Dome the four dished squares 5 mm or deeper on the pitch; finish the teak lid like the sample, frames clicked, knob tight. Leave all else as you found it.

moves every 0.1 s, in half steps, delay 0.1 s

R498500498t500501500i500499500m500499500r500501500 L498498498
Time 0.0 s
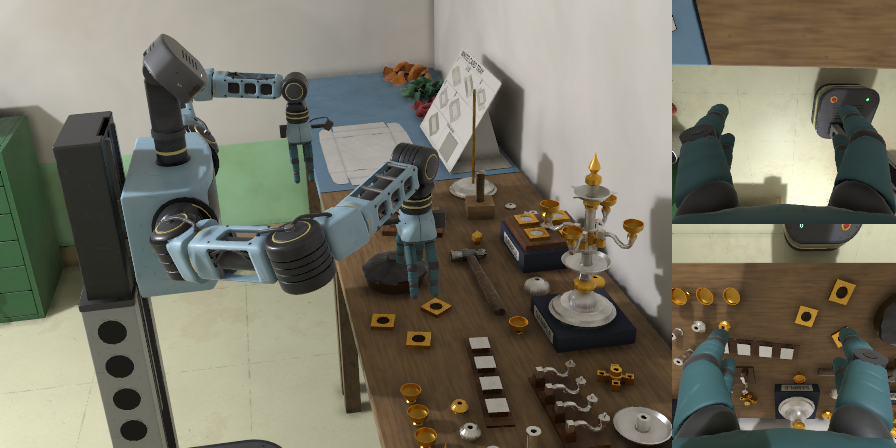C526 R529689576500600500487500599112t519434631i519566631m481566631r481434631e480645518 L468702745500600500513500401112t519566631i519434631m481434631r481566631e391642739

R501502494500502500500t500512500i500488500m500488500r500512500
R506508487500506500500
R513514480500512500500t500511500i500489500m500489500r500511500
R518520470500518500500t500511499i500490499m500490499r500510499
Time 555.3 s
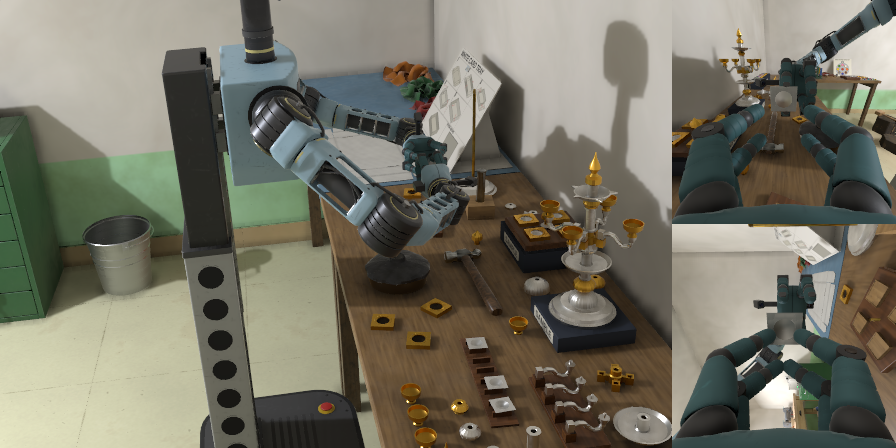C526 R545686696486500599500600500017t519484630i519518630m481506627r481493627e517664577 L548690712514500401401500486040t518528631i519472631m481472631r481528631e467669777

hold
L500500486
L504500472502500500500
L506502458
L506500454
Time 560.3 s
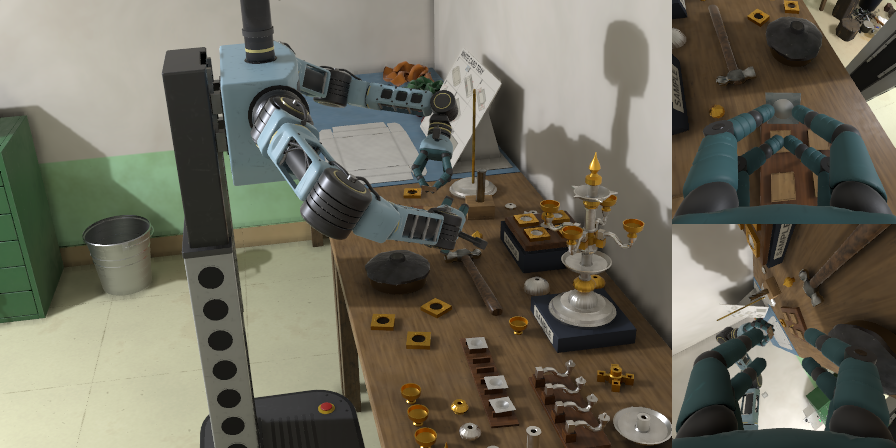C526 R552698637518545588452582468042t519471631i519529631m481529631r481471631e492635545 L549708714476575438404489525017t518516631i519482631m481493627r481507627e490658773

R517536349458540540500 L496538514568502477500e518478499
R517536349456540540500 L496538512566498473500
R517536349456540540500 L496536512563496471500
R517536349456540540500 L497530510550496473500
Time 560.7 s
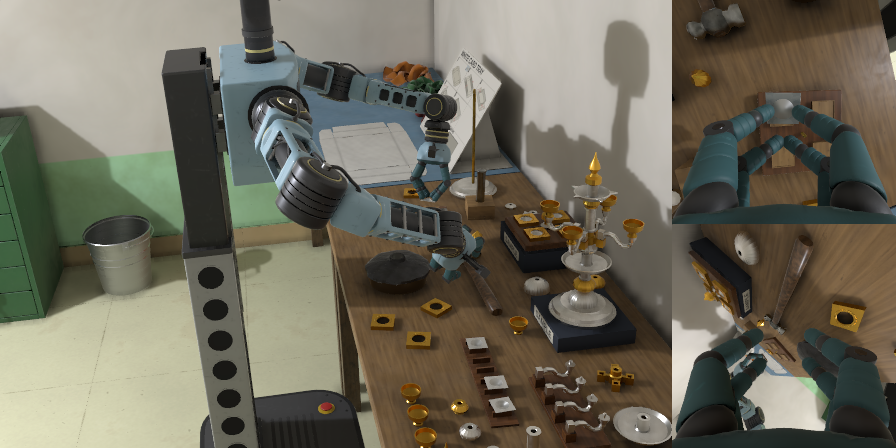C526 R554705612523568570427559466042t519471631i519529631m481529631r481471631e484629542 L549715717485595474403491523017t518516631i519482631m481493627r481507627e493654773

R519538349456540540500 L497522508538496477500
R519538351456540540500 L497512506522498485500
R519538351456540540500
R519536353456540540500
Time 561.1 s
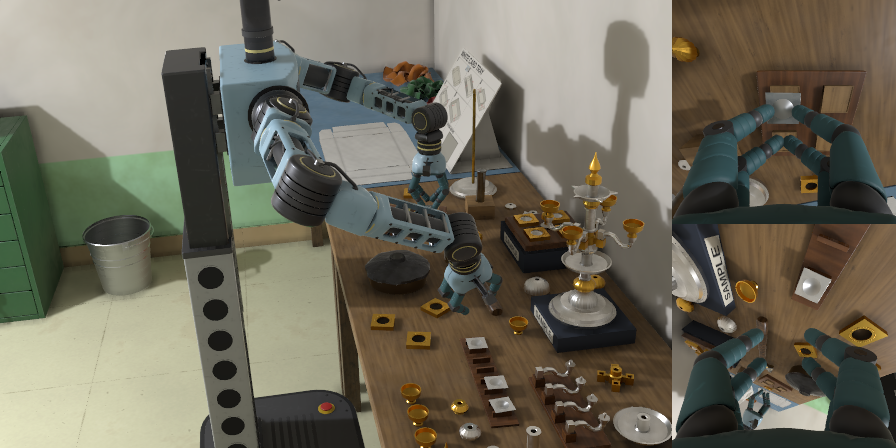C526 R558712586518587546409533473042t519471631i519529631m481529631r481471631e483628542 L549719719499600499402500519017t518516631i519482631m481493627r481507627e494654772

R518534359456538538500
R515528383463532531500
R510522413470526524500
R505512448482516514500
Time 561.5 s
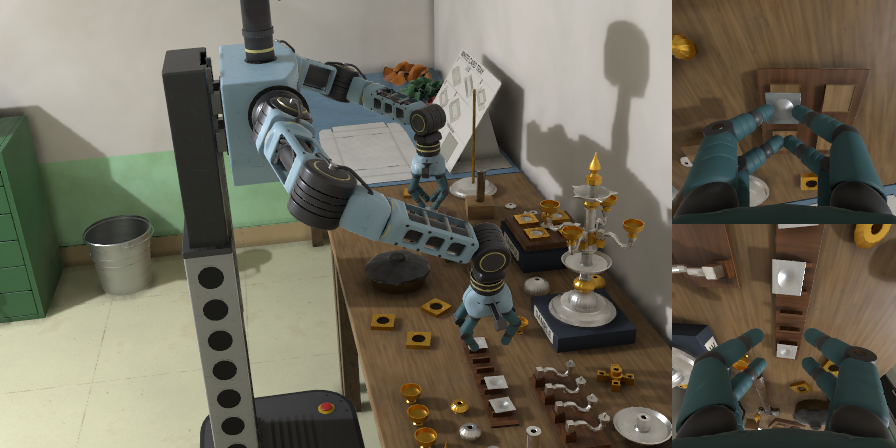C526 R560718565506597525401509487042t519471631i519529631m481529631r481471631e489631543 L549720719500600500402500519017t518516631i519482631m481493627r481507627e494654772

hold
hold
hold
hold
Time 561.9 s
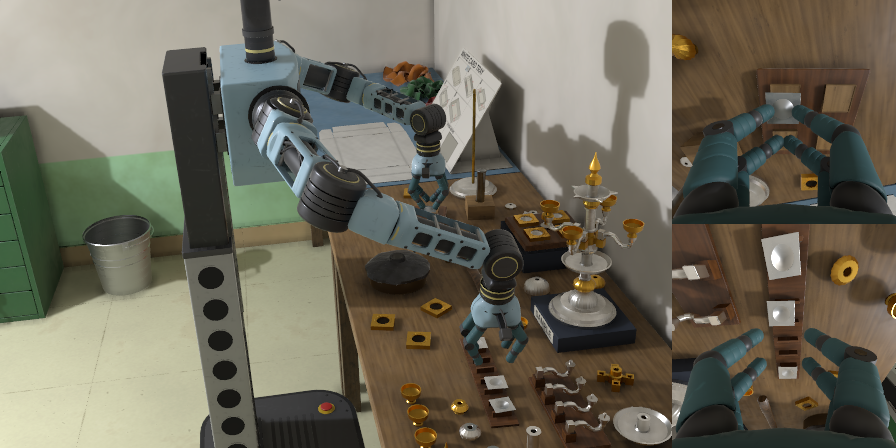C526 R561720555500599515400500496042t519471631i519529631m481529631r481471631e492633544 L549720719500600500402500520017t518516631i519482631m481493627r481507627e494654772

hold
hold
R500498502 L497500504
L497500506
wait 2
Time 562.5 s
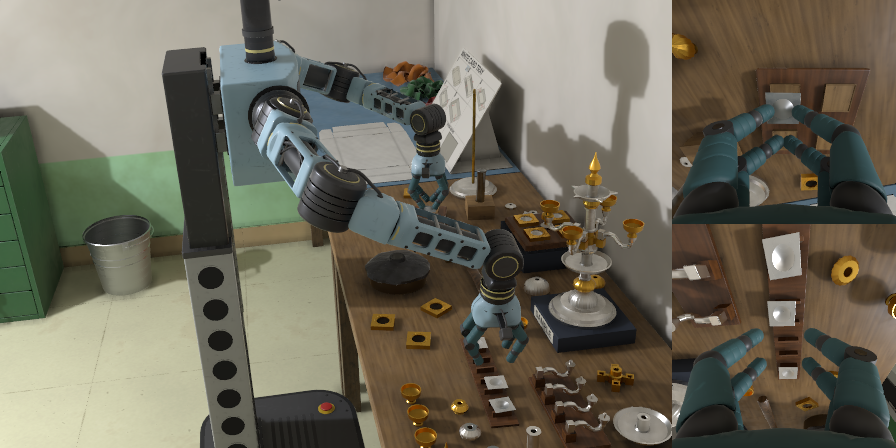C526 R561720555500599514400500496042t519471631i519529631m481529631r481471631e492633545 L549720719500600500402500520017t518516631i519482631m481493627r481507627e494654772

L498500502
R498498502
hold
R498506502
R500518500
R502534498498498500500
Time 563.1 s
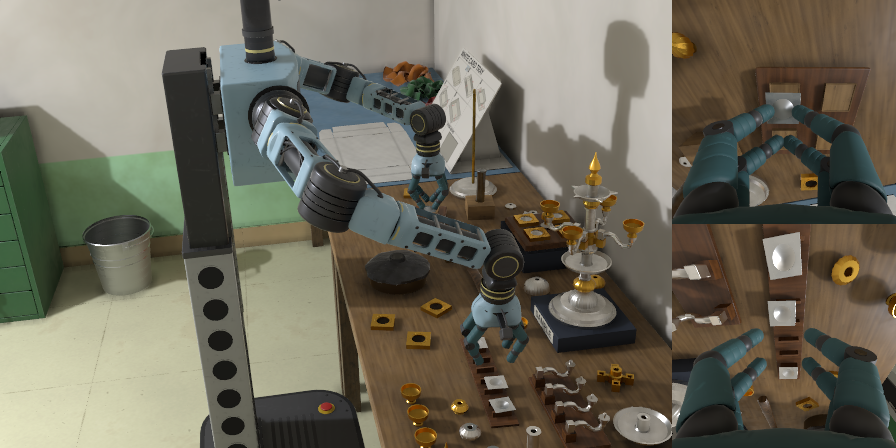C526 R562720555500599514400500496042t519471631i519529631m481529631r481471631e492633545 L549720719500600500402500520017t518516631i519482631m481493627r481507627e494654772

R502546498
R500548502
R499542504
R497528504
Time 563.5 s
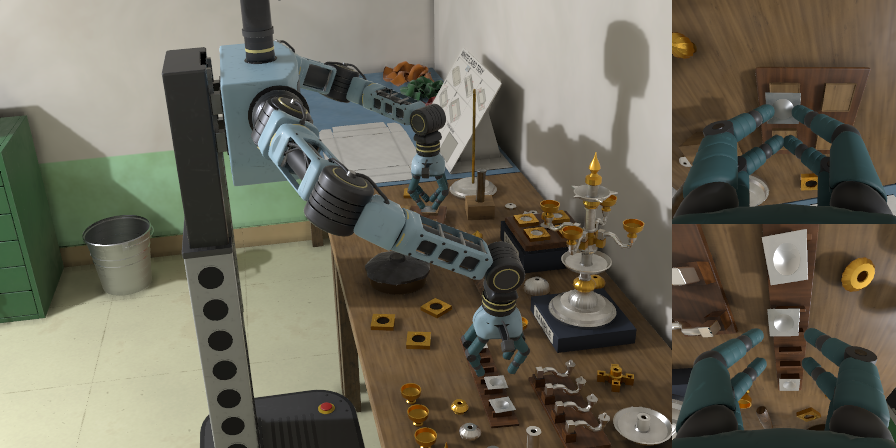C526 R562727555499599514400500495042t519471631i519529631m481529631r481471631e495636546 L549720719500600500402500520017t518516631i519482631m481493627r481507627e494654772

R497514504
hold
hold
hold
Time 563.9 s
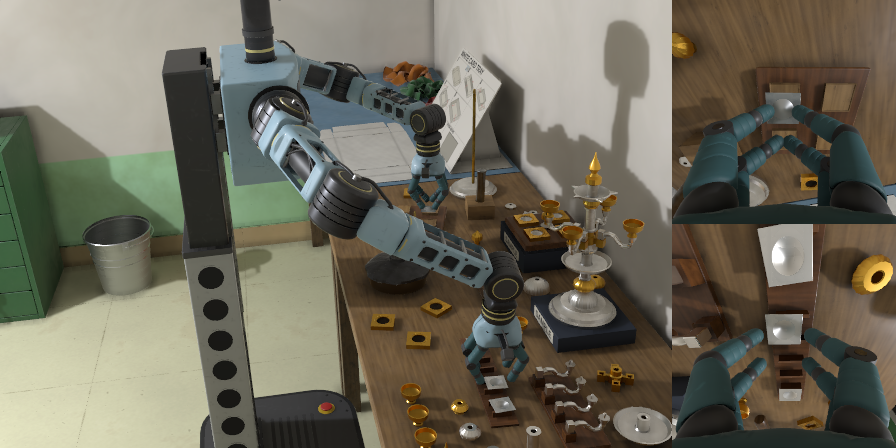C526 R562731555499599514400500495042t519471631i519529631m481529631r481471631e496637547 L549720719500600500402500520017t518516631i519482631m481493627r481507627e494654772

Rt500506500i500494500m500494500r500506500
Rt500512500i500488500m500488500r500512500
Rt500513500i500488500m500488500r500512500
Rt500503500i500497500m500497500r500503500
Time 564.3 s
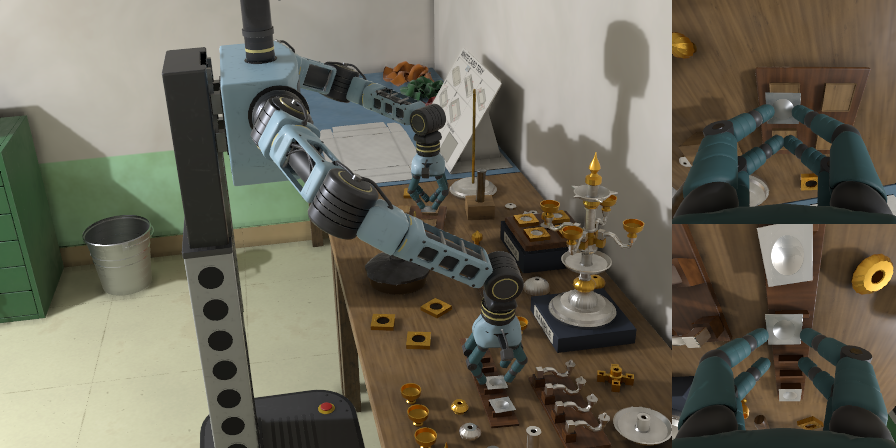C526 R562731555500599514400500495029t519478632i519523632m481522631r481478631e496637547 L549720719500600500402500520017t518516631i519482631m481493627r481507627e494654772

Rt500502498i500494497m500497498r500503498
Rt500509497i500487496m500491497r500509497
Rt500510497i500486496m500489497r500511497
Rt500509498i500488497m500490497r500510497
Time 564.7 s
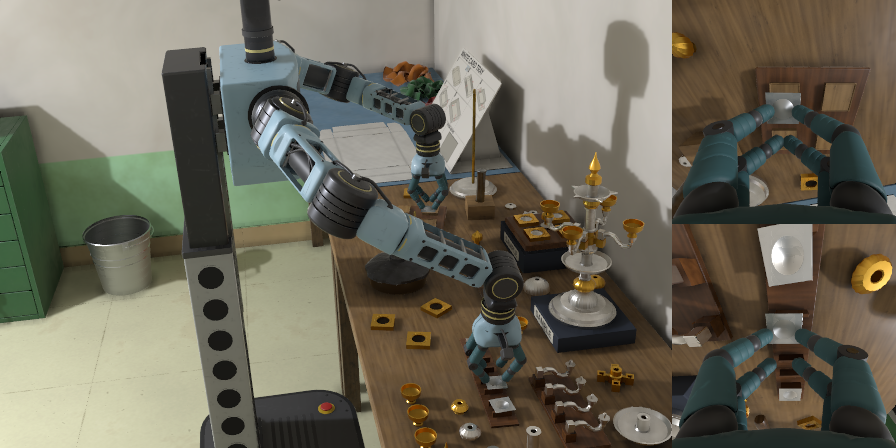C526 R562731555500599514400500495019t519483630i519518630m481515629r481485629e496637547 L549720719500600500402500520017t518516631i519482631m481493627r481507627e494654772

Rt500508498i500488497m500493498r500507498
Rt500509497i500486496m500495498r500505498
Ri500485495m500496498r500504498
Rt500509497
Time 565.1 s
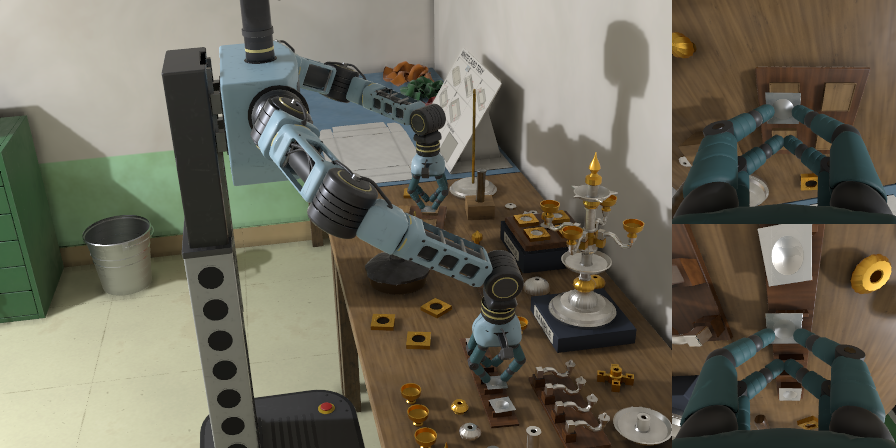C526 R562731555500599513400500495018t519483631i519518631m481507627r481493627e496637547 L549720719500600500402500520017t518516631i519482631m481493627r481507627e494654772

hold
R498490502
R498468500
R498440500500486500500
R500414502500462500500
R500412502500438500500
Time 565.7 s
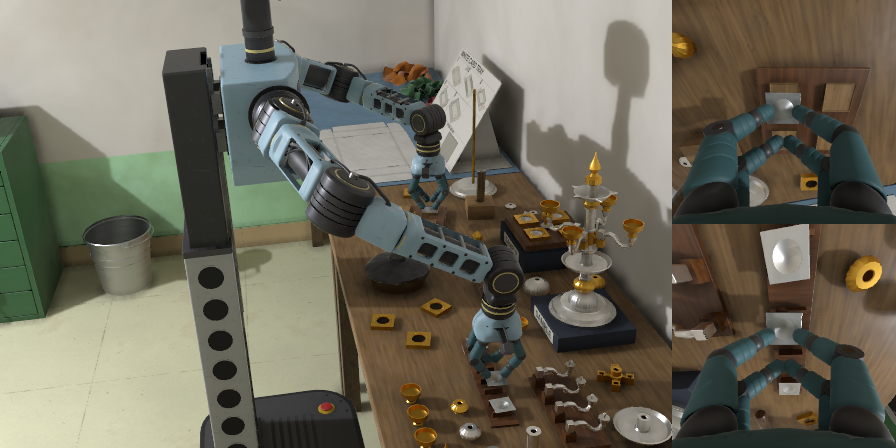C526 R562727555499599513400500493017t519483631i519517631m481507627r481493627e495635546 L549720719500600500402500520017t518516631i519482631m481493627r481507627e494654772

R500430502500422500500
R500454502502424502500
R500472502502436502500
R498482502500456500500
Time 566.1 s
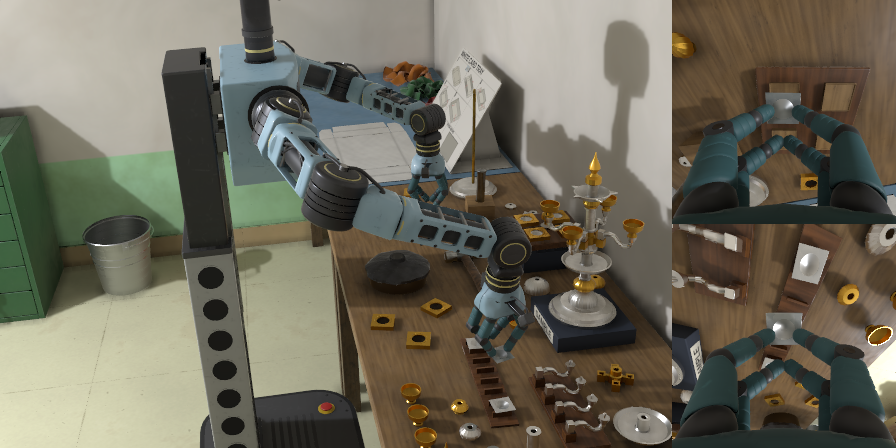C526 R562714555494599512410500455017t519483631i519517631m481507627r481493627e493633545 L549720719500600500402500520017t518516631i519482631m481493627r481507627e494654772

R498490502500476500500
hold
hold
R498498502
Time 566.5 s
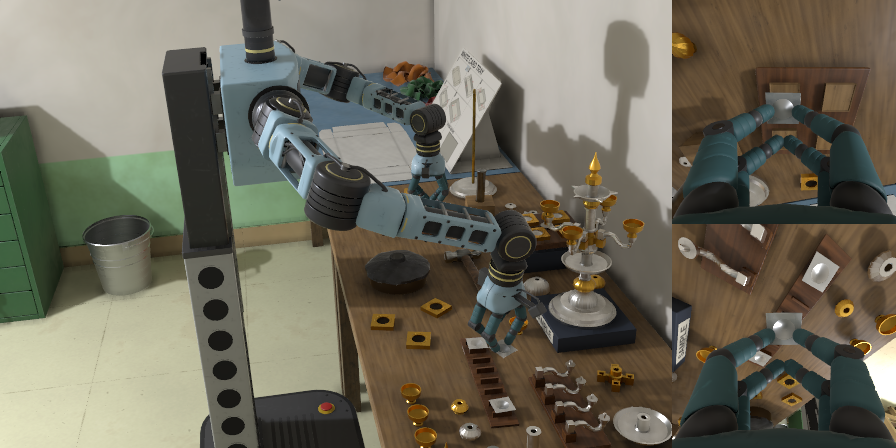C526 R562712555492599511421500439017t519483631i519517631m481507627r481493627e494633545 L549720719500600500402500520017t518516631i519482631m481493627r481507627e494654772

hold
L498502502
L498520502500498500500
L497538504500496500500
L498548502
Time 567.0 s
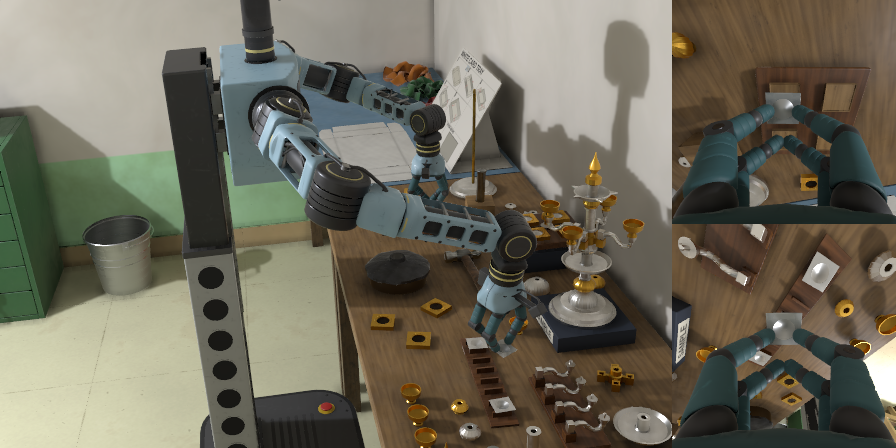C526 R562712555491599511421500439017t519483631i519517631m481507627r481493627e494633545 L549721719500600500402500519017t518516631i519482631m481493627r481507627e494654772

L498546502500498500500
L498530502
hold
hold
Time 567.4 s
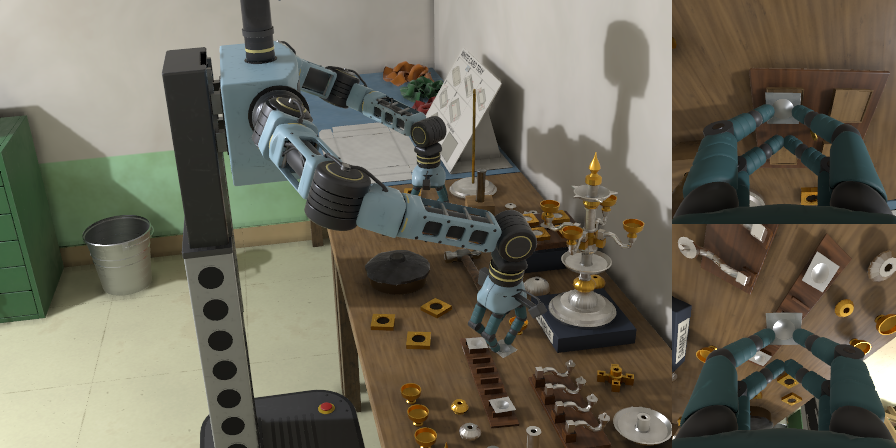C526 R562712555491599511421500439017t519483631i519517631m481507627r481493627e494633545 L549728720500600500402500518017t518516631i519482631m481493627r481507627e494657771

L496500501
hold
hold
hold
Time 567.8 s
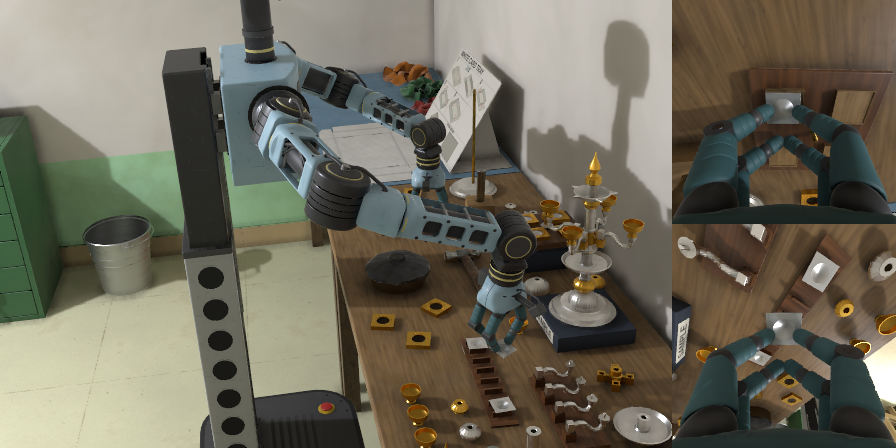C526 R562712555491599511421500439017t519483631i519517631m481507627r481493627e494633545 L549729720500600500402500518017t518516631i519482631m481493627r481507627e494658771

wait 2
Lt500493497i500513495m500500499r500500499
Lt500500499i500505498m500493502r500507502
Lt500508500i500495499m500484503r500516503
Lt500510501i500492501m500482504r500518504
Lt500510501i500490501
Lt500505501i500494501m500493501
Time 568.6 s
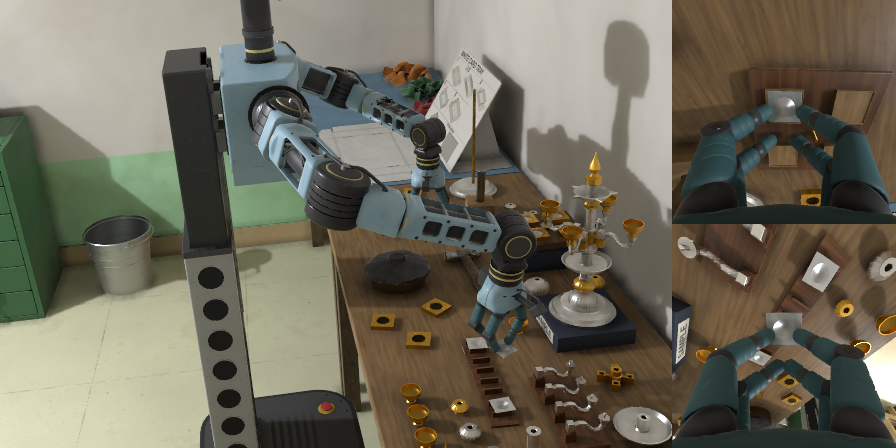C526 R562712555491599511421500439017t519483631i519517631m481507627r481493627e494633545 L549729720500600500402500518026t518522631i519480630m481481630r481518630e494658771

Lt500501500
hold
hold
hold
R491494521506518503500 L496472499498500502500t500503500i500497500m500497500r500504500
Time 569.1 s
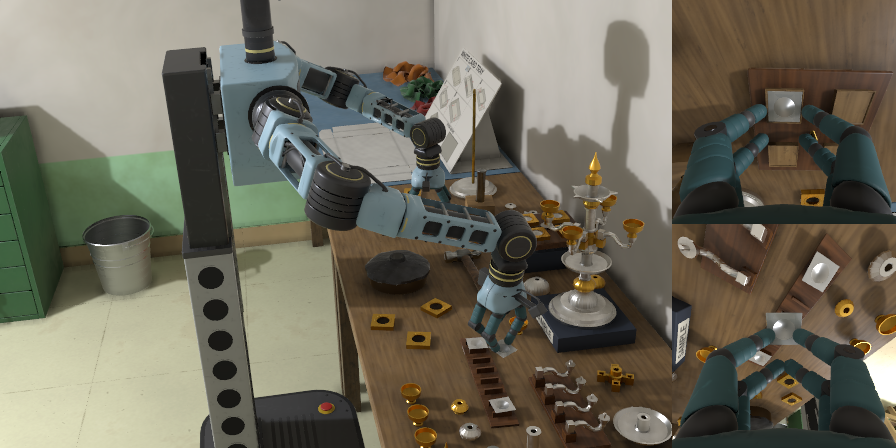C526 R562712555491599511421500439017t519483631i519517631m481507627r481493627e494633545 L549729720500600500402500518036t518526631i519474631m481474631r481525631e494658771

R482490542511538506500 L492446497495496505500
R470486568519566509500 L485424492487484520500
R464482586524584514500 L474420484477472535500
R460482597530596518500 L467430479469462546500
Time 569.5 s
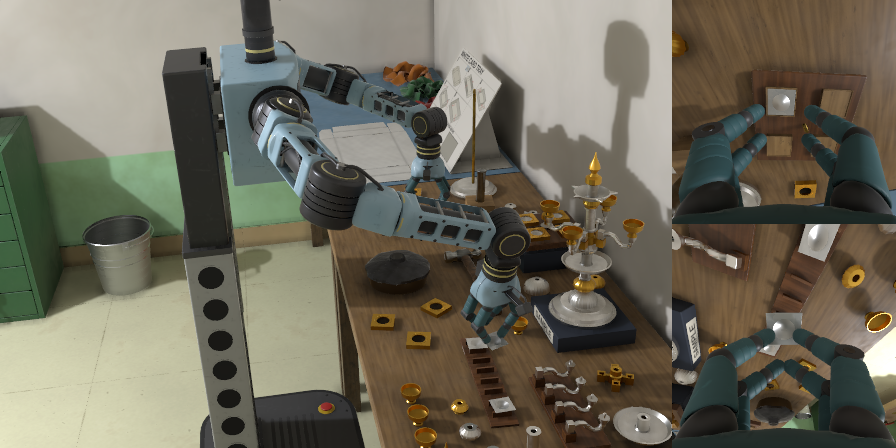C526 R559711563492598520408501460017t519483631i519517631m481507627r481493627e492632544 L547720719494600496401494513041t518529631i519472631m481472631r481529631e494656772

R457480603531602523500 L463444477466458552500
R457480605534602529500 L463454477464456553500
R455480607535600535500 L461458474464454553500
R457480607539596540500 L461458476464454553500e489508505
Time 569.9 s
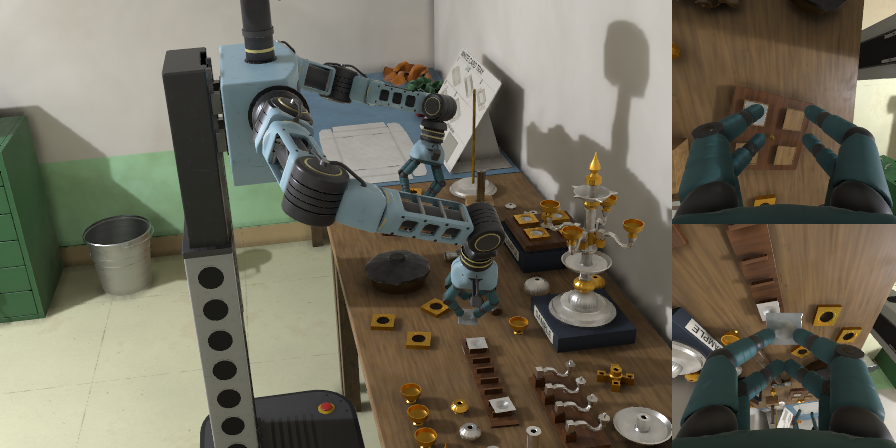C526 R553708580497592540402490516017t519483631i519517631m481507627r481493627e486629542 L541711714470591472406467493041t518529631i519471631m481471631r481529631e494655772

R455480607538594544500 L459458476464456553500
R457480605539590550500 L461458476464456553500
R455480605540588556500 L459460476464456553500
R457482607544584561500 L459460476464454553500
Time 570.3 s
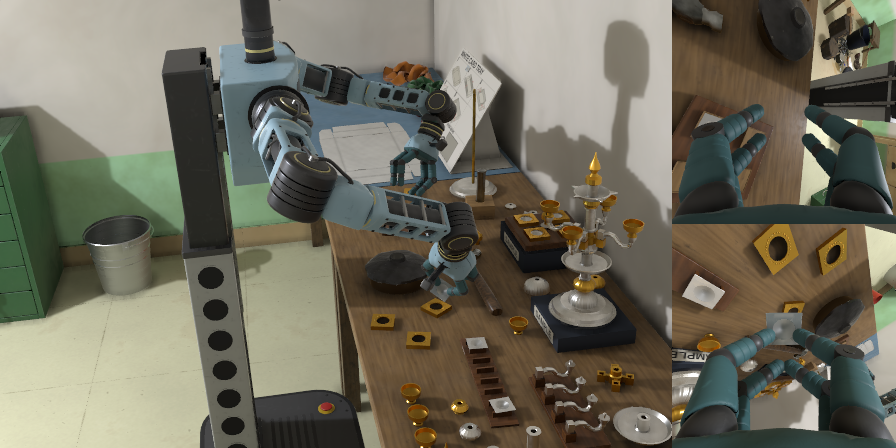C526 R546705598502581559430459558017t519483631i519517631m481507627r481493627e481626541 L534703709455571445425437480041t518529631i519471631m481471631r481529631e491657773

R455482607546582563500 L457462476462456553500
R457482605545576567500 L457462476462456553500
R455482605546572571500 L457462476462456555500
R457482607548566575500 L455462475464454555500
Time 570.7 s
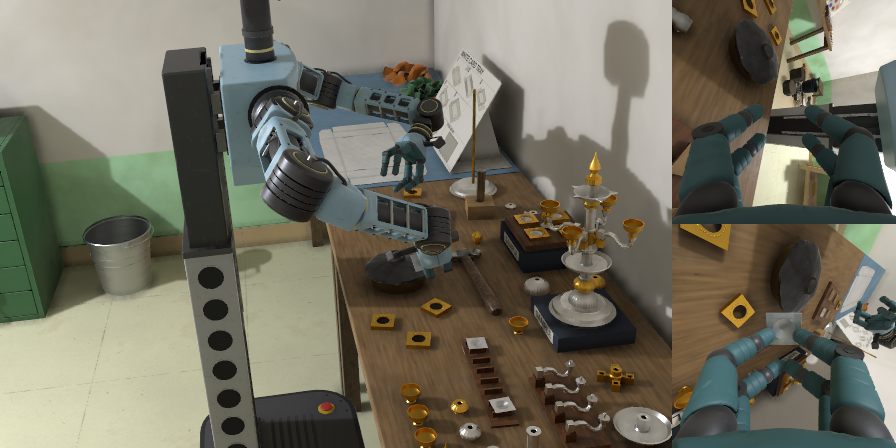C526 R539701616507565576482426565017t519483631i519517631m481507627r481493627e479625541 L527696704455542421454414480041t518529631i519471631m481471631r481529631e483660776

R457482607550562578500 L456462471464454553500
R457484607549556580500 L453464461464456552500
R457482605551552584500 L453466449467460548500
R457484605550546586500 L460474440475472535500e454506510
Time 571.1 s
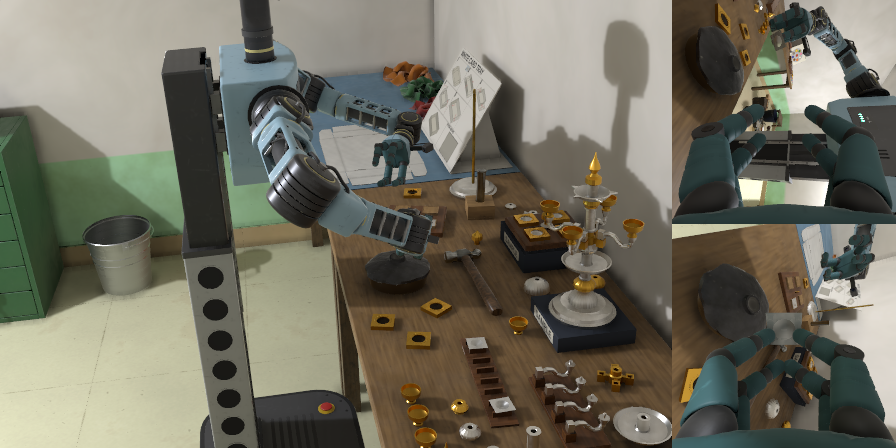C526 R532698635511546588538416539017t519483631i519517631m481507627r481493627e481628541 L520689698470512405486401492041t518529631i519471631m481471631r481529631e471662781

R457484605552542588500 L470484441485482522500
R457486605552536590500e548558521 L482494457
R457486605554530590500
R457486605554524590500
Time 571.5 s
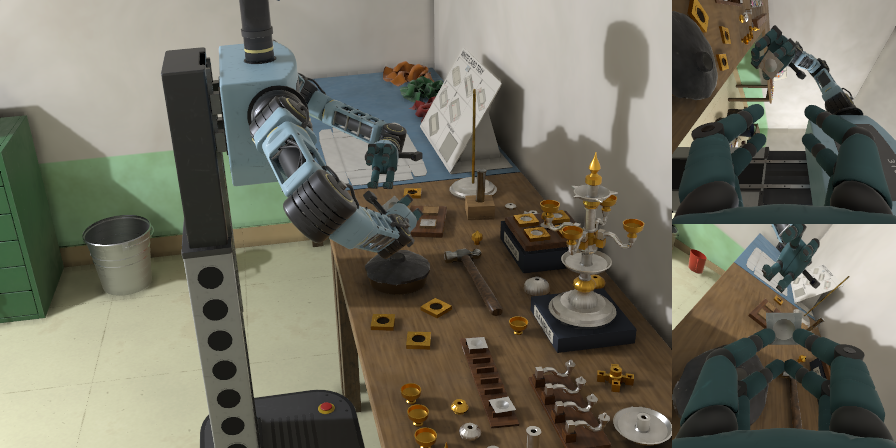C526 R525695653515524596581442502017t519483631i519517631m481507627r481493627e487636543 L516686689479500402500400500041t518529631i519471631m481471631r481529631e465664782

R460486599552520586500 L496500499
R466486584544514573500
R473490563535510555500
R482494538522506533500
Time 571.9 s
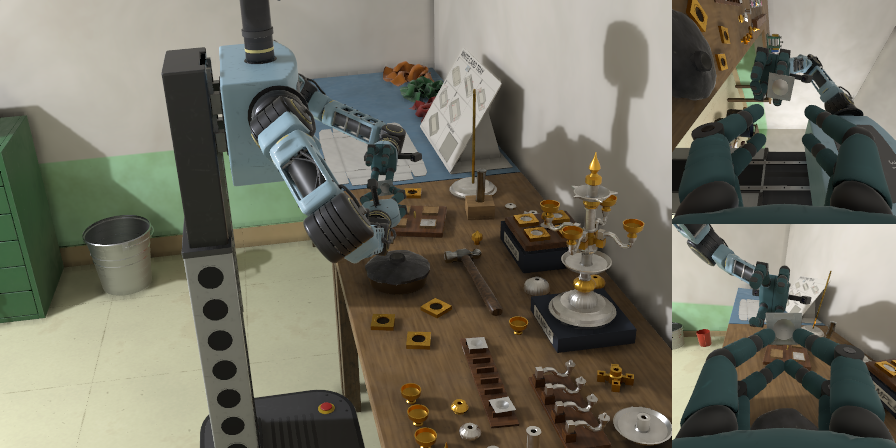C526 R519692669519504598598488482017t519483631i519517631m481507627r481493627e494650550 L516686689479500402500400500041t518529631i519471631m481471631r481529631e465664782

hold
R495498505
hold
hold
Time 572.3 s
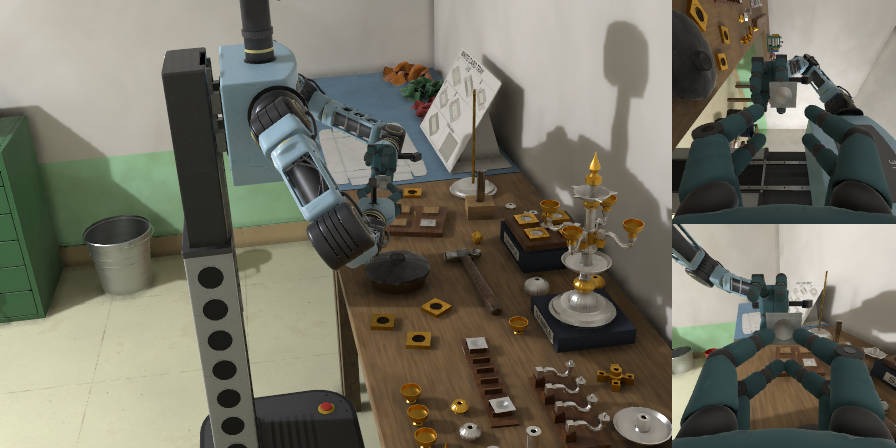C526 R518692672521500598598500479017t519483631i519517631m481507627r481493627e495655552 L516686689479500402500400500041t518529631i519471631m481471631r481529631e465664782

hold
hold
hold
R498500498 L498500498
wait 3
L498498486
L496498471502500500500
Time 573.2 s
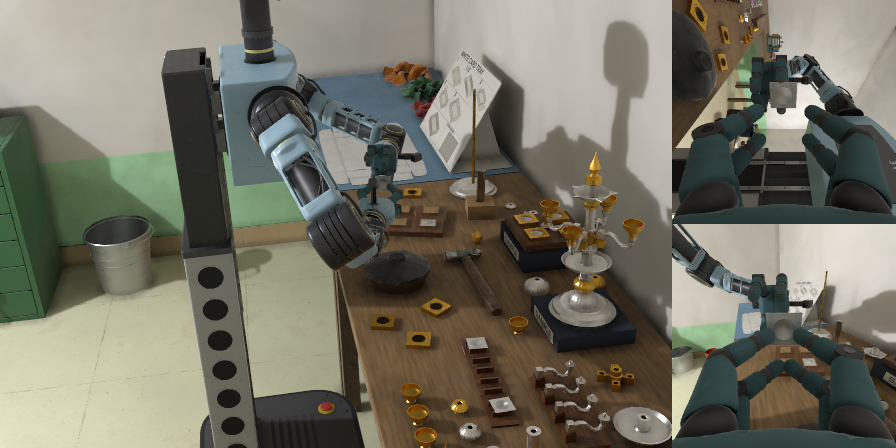C526 R518692672521500598598500479017t519483631i519517631m481507627r481493627e495655552 L516686688479500402500400500041t518529631i519471631m481471631r481529631e465664781

L494500459
L492500454
L492500458
L493498467
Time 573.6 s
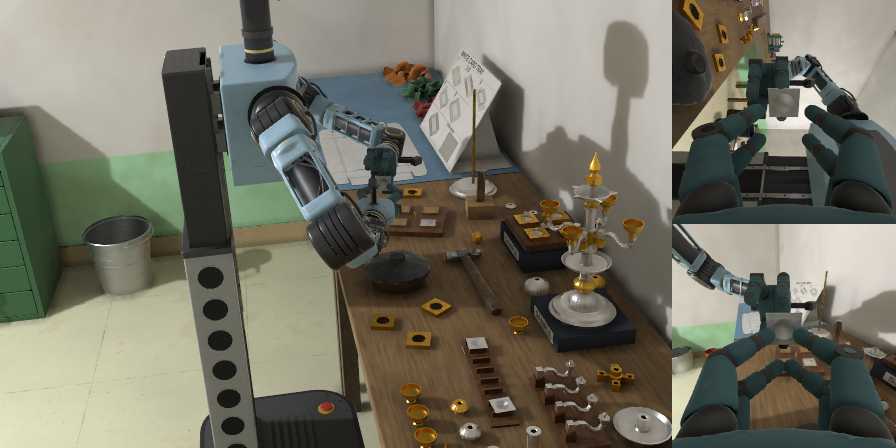C526 R518692672521500598598500479017t519483631i519517631m481507627r481493627e495655552 L515686682479501402500400499041t518529631i519471631m481471631r481529631e466666780

L495498479
hold
hold
hold
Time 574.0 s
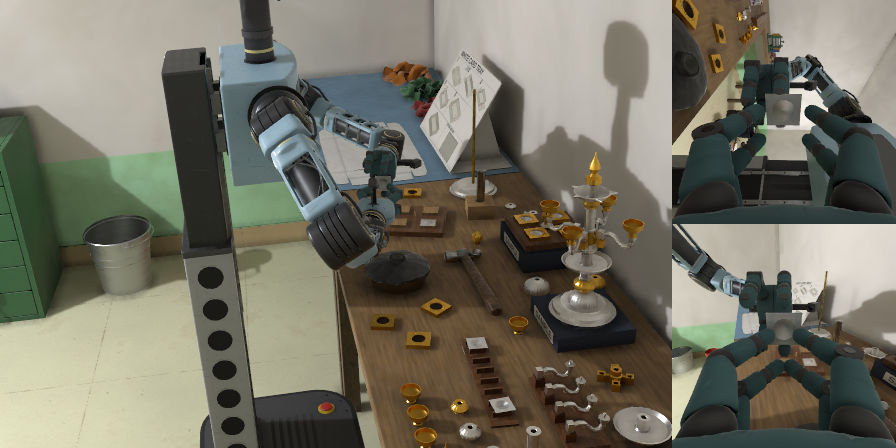C526 R518692672521500598598500479017t519483631i519517631m481507627r481493627e495655552 L514686678479501402500400499041t518529631i519471631m481471631r481529631e467668778

Lt500494500i500506500m500506500r500494500
Lt500488500i500512500m500512500r500487500
Lt500488500i500512500m500512500
Lt500499499i500502499m500501499r500498499
Lt500498498i500508497m500502498r500497498
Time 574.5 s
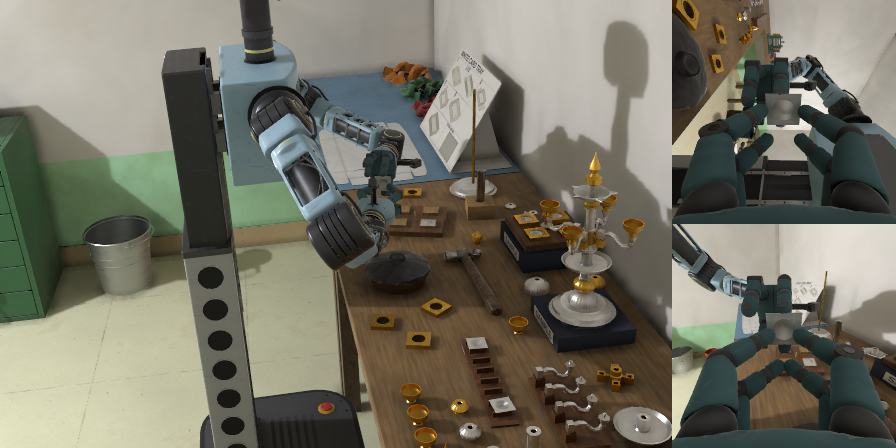C526 R517692672521500598598500479017t519483631i519517631m481507627r481493627e495655552 L515686679479501402500400499030t518522632i519476632m481481631r481519631e467668778

Li500509496m500502498r500497498
Lt500494499i500511497m500507498r500494498
hold
Lr500496499
